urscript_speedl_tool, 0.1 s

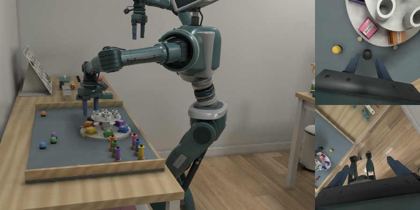R -99 168 1989, 0 100 0, 31 0 95, 110. L -295 494 1594, 0 100 0, -69 0 -72, 48. Base. Camera 557, 1 27 96, 100 -4 0

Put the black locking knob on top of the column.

speedl(in_tool([0.000, 0.000, 0.000, 0.00, 0.00, 0.00]), a=5) # right
rq_move(0) # right
speedl(in_tool([0.000, -0.002, 0.045, 0.00, 0.00, 0.00]), a=5) # left
rq_move(144) # left
set_base([0.000, 0.000, 0.00])
